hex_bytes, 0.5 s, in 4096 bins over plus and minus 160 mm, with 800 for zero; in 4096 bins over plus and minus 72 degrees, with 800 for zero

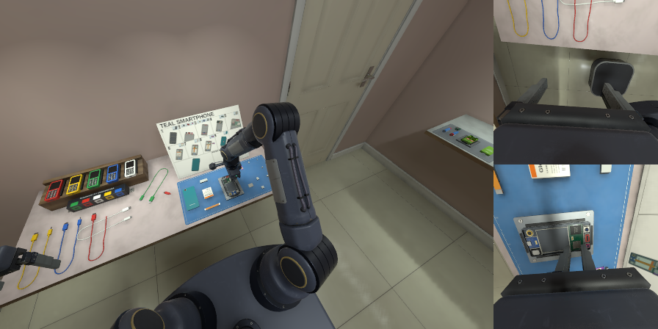R -76 702 503, -5 99 11, -41 -12 90, 19. L -571 511 56, 0 100 0, 92 0 40, 110. Base. Head -24 50. Camera 736, 0 77 64, 100 0 0

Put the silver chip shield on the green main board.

49E52F7E48AA7FA825C277FF8047FE800800800000800800800800800
